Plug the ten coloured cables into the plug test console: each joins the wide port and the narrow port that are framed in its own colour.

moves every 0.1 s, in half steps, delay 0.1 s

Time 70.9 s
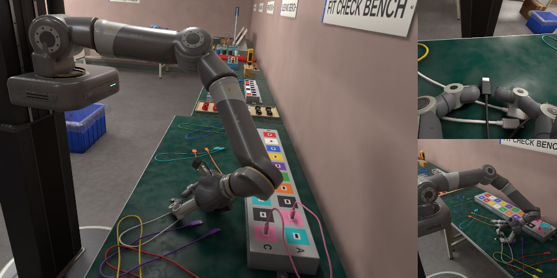C523 R488628438430556544544485589021t500477657i530625657m500521660r470625657e492528471

hold
Rt500504501m500496500
hold
Rm500495500
Rt500499500m500495500
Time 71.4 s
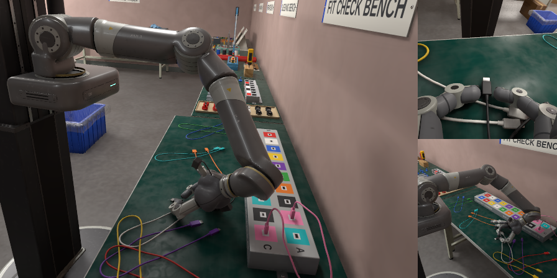C523 R488628438430556544544485589017t500478658i530625657m500519660r470625657e492528471

Rm500495501
Rm500495500
Rm500495500
Rt500501500m500499499
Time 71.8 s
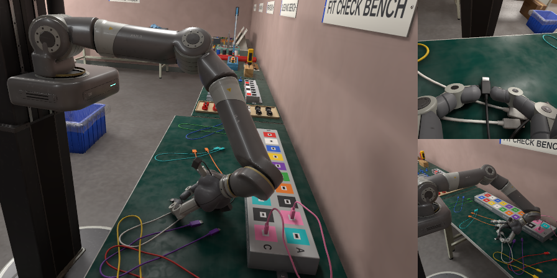C523 R488628438430556544544485589013t500477658i530625657m500513660r470625657e492528471

Rt500504499i500497502m500497498r500497503
Rt500506499i500493506m500494497r500493506
Rt500506498i500493506m500493497r500493506
Rt500506498i500492506r500493506
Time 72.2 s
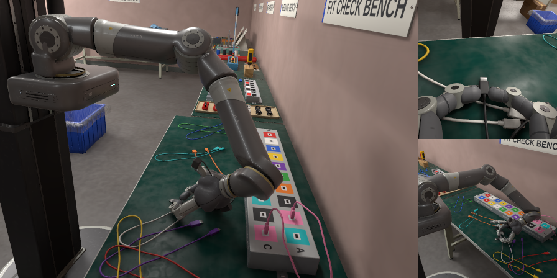C523 R488628438430556544544485589010t500478658i530622659m500511659r470623659e492528471

Ri500492506m500493496r500492506
Rt500507497i500492506
Ri500492505m500492496r500492506
Ri500492505r500492506
